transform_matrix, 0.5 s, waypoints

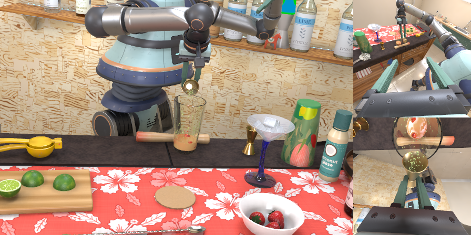R 421 -333 172, -27 36 -89, -79 -61 -1, 21. L 352 83 353, -5 -89 -45, -94 -11 32, 80. Camera 1097 -1381 576, -52 77 -38, 80 59 10
right matrix: 0.544 -0.795 -0.269 0.421 -0.707 -0.607 0.362 -0.333 -0.451 -0.007 -0.892 0.172; gripper: 0.021
left matrix: 0.332 -0.942 -0.046 0.352 -0.437 -0.110 -0.893 0.083 0.836 0.317 -0.448 0.353; gripper: 0.080

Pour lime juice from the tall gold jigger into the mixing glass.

right matrix: 0.542 -0.795 -0.274 0.421 -0.705 -0.607 0.367 -0.333 -0.458 -0.006 -0.889 0.172; gripper: 0.000
left matrix: 0.332 -0.942 -0.047 0.352 -0.437 -0.109 -0.893 0.084 0.836 0.317 -0.448 0.353
